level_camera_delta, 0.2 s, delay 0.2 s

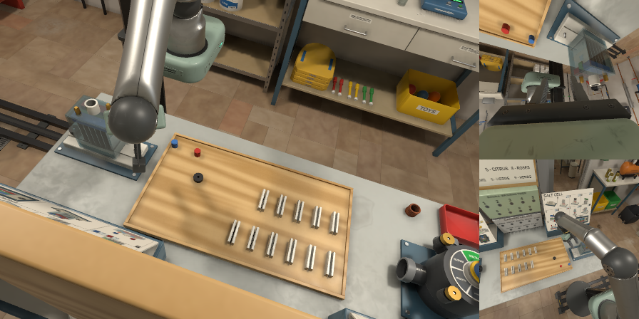R -166 554 489, -19 73 66, -96 0 -28, 44. Base. Camera 757, 10 81 58, 99 -13 0

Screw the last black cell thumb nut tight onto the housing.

R548511489500428500500 B500500500
